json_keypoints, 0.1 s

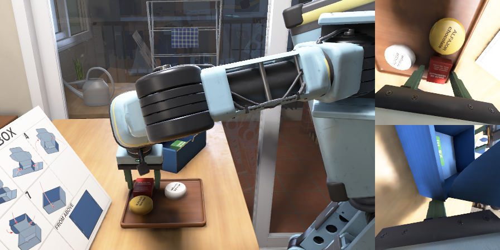R 588 -98 42, 6 76 -64, 5 64 77, 0. L 486 244 31, 10 -24 -97, 93 38 1, 62. Base. Camera 87 892 496, 36 -86 -37, -93 -38 -1
{"right": {"points": [580.2, -189.7, 118.8, 587.5, -104.5, 34.0, 588.4, -91.7, 49.3]}, "left": {"points": [473.9, 271.8, 147.4, 524.4, 259.0, 31.7, 448.0, 228.0, 31.2]}, "base": [0.0, 0.0, 0.000]}

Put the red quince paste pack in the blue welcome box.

{"right": {"points": [580.1, -189.5, 118.9, 587.5, -104.5, 34.0, 588.4, -91.6, 49.3]}, "left": {"points": [474.2, 271.7, 146.6, 523.3, 258.4, 30.9, 449.6, 228.5, 30.4]}}
